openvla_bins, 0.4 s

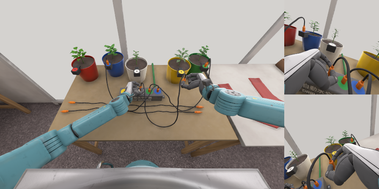R 196 -66 531, -70 -5 72, 55 -67 49, 3, tips 17 34 105, 18 59 107, 6 45 62. L 0 -40 652, 75 -3 66, 47 72 -51, 3, tips 18 -35 106, 18 -59 108, 7 -46 62. Base. Head 0 54. Camera 592, 0 -59 -81

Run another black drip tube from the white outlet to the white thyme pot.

128 128 128 128 128 128 0 127 127 129 128 128 128 128 128 128 128 132 133 124 131 126 0 129 126 127 128 129 127 128 128 128 128 128 128 128 128
